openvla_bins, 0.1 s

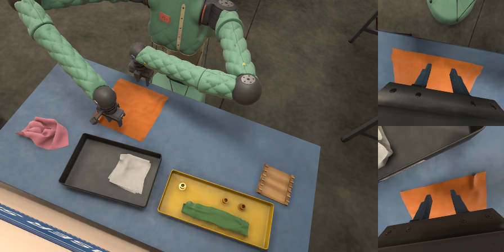R -349 -20 1116, -9 44 89, -91 -40 11, 46. L -240 -231 1233, -9 44 89, 91 40 -10, 46. Base. Camera 1089, 9 -44 -89

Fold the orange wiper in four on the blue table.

128 130 133 128 128 128 107 128 131 133 128 128 128 106 128 128 128
